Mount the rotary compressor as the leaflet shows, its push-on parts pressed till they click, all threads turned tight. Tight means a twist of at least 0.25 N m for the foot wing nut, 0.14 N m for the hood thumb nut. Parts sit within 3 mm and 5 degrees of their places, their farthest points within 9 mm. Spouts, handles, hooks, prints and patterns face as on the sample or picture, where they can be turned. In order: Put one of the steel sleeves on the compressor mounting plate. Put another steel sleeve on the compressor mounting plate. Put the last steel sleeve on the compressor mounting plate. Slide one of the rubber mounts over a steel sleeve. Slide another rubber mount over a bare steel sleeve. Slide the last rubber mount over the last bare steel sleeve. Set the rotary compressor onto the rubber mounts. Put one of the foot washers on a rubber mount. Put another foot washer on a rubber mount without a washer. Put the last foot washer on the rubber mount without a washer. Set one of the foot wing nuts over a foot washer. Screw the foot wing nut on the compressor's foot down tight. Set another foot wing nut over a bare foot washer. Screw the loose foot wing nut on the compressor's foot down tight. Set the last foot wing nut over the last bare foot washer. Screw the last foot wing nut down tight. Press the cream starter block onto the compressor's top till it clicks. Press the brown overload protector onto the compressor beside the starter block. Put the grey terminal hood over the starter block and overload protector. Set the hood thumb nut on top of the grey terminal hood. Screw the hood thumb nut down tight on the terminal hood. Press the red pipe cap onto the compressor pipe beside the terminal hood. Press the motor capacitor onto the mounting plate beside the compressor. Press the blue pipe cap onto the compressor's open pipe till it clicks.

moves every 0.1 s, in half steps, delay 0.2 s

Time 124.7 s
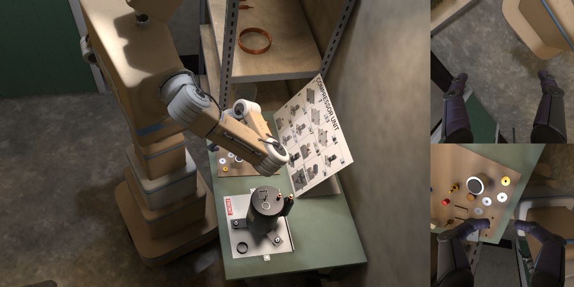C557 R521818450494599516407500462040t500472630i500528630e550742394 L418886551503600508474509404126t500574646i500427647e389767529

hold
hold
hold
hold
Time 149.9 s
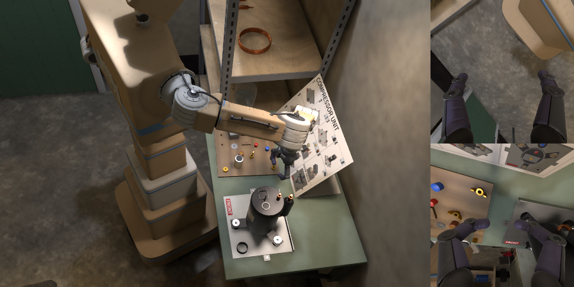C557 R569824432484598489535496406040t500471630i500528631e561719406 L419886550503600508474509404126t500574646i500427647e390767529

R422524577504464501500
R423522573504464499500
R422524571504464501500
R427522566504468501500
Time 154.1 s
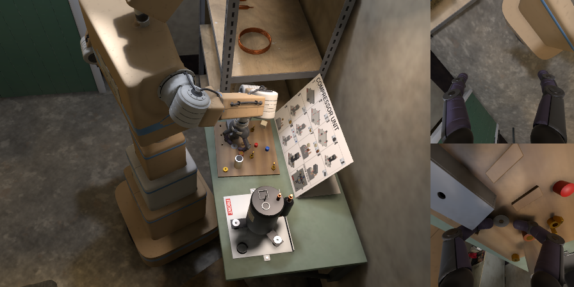C557 R534844468490599486579500439030t500478630i500524630e547736440 L418886551503600508474509404126t500574646i500427647e390767529

Rt500503500i500495500
Ri500495500
Rt500503500i500495500
Rt500503500i500496500
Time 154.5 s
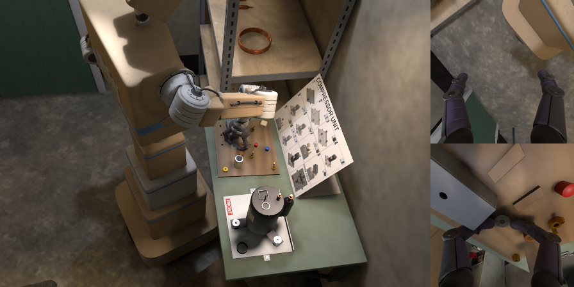C557 R534844468490599487579500439023t500480630i500519630e547736440 L418886551503600508474509404126t500574646i500427647e390767529

Rt500499500i500499500
Rt500501499i500496498
Ri500495497
R499498498t500503499i500494498
R499492498i500495498
R499484498
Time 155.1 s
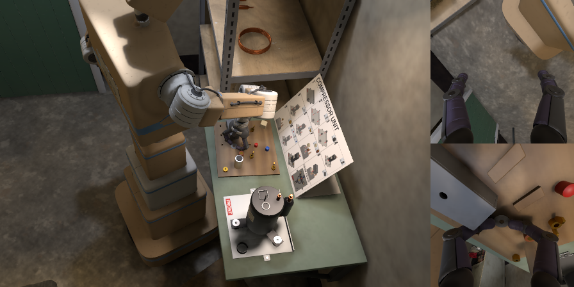C557 R534844468489599487579500439020t500481630i500517630e547736440 L418886551503600508474509404126t500574646i500427647e390767529

R500476498
R503472495
R511460480
R523450465
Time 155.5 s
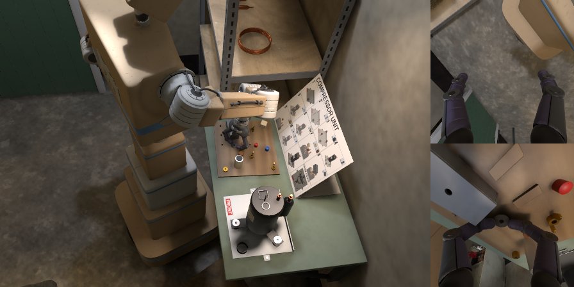C557 R534841468490599487579500439020t500480630i500517630e549734439 L418886551503600508474509404126t500574646i500427647e390767529

R539450444
R550454426
R551462412498500500500
R549472407e528462424
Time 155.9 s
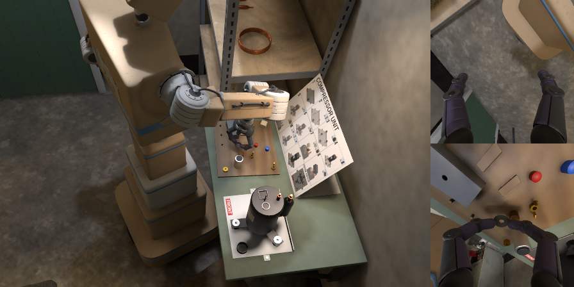C557 R542830457490599487579500439020t500480630i500517630e557725427 L418886551503600508474509404126t500574646i500427647e390767529

R543484404498500500500
R537492402498500500500
R538500400498502500500
R538508400
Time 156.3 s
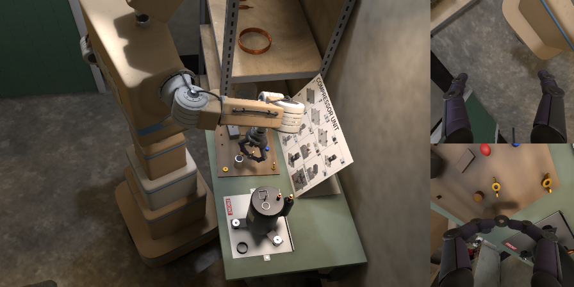C557 R552827437491599486579499439020t500480630i500517630e561719409 L419886550503600508474509404126t500574646i500427647e389767529

R537510404
R535510412e486502426
R532506424500500500500
R528502433
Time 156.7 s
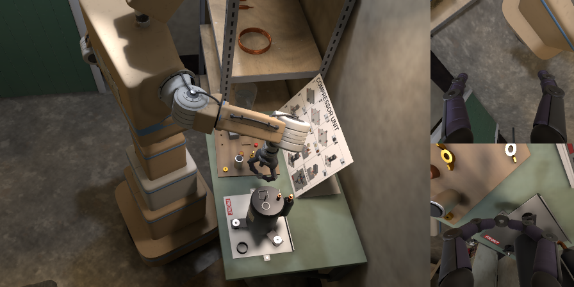C557 R559829418490598486579499438020t500480630i500517630e560718393 L418885550503600508474509404126t500574646i500427647e389767529

R522500448500498500500
R516498461502498500500
R508496477
R501496494
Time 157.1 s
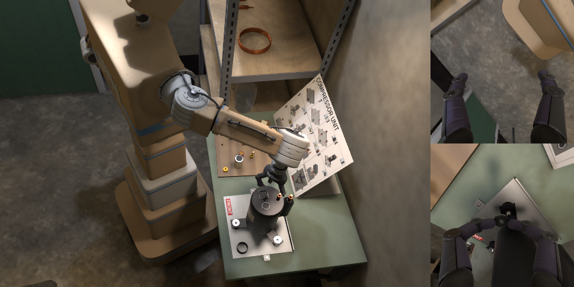C557 R565830405489598486579500439020t500480630i500517630e558717385 L419885550503600508474509404126t500574646i500427647e390767529

hold
hold
hold
hold
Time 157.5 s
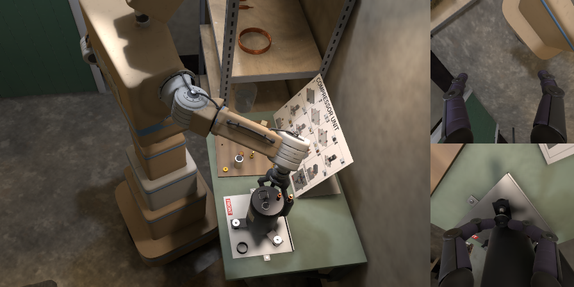C557 R565830404489599487579500439020t500480630i500517630e558717384 L419885550503600508474509404126t500574646i500427647e390767529

hold
R495496503
hold
hold
hold
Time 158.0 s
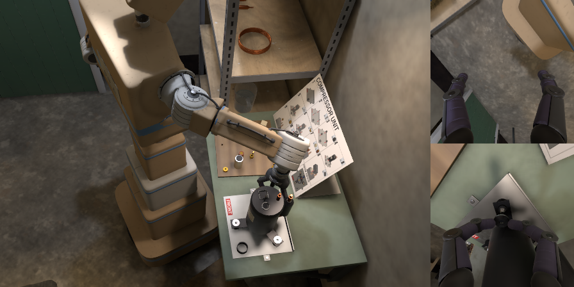C557 R565830404489599487579500439020t500480630i500517630e558717384 L419885550503600508474509404126t500574646i500427647e390767529

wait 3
R500512498
R500526498501500502500
R499526498
R498516500
